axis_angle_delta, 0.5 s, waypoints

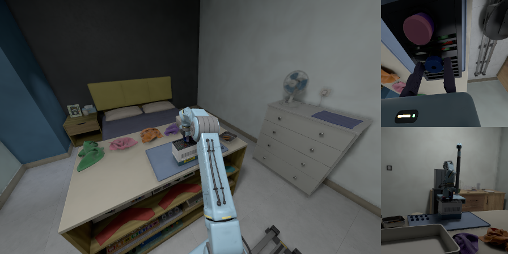R 665 -222 192, 0 0 -100, -100 0 0, 41. Base. Camera 18 138 729, 74 -44 -50, -51 -86 0

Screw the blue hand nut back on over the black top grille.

position: 0.3 -1.3 0.0; rotation: 0.01 0.00 1.00 36.4
base: 0.0 0.0 0.0
